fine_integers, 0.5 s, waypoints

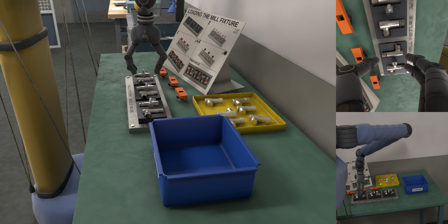R 418 -211 87, -4 5 -100, -100 3 4, 67, tips 0 -45 176, 15 44 178, -15 45 178. Base. Camera 486 -1255 456, 2 88 -47, 100 -2 0
41791,-21088,8715,-21813,22421,1006,6718,0,-4546,17642,1517,4377,17767,-1517,4466,17810,0,0,0

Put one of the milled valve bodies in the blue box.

41846,-21118,6257,-21920,22312,1047,6806,0,-4578,17645,1517,4411,17769,-1517,4426,17805,3,6,4
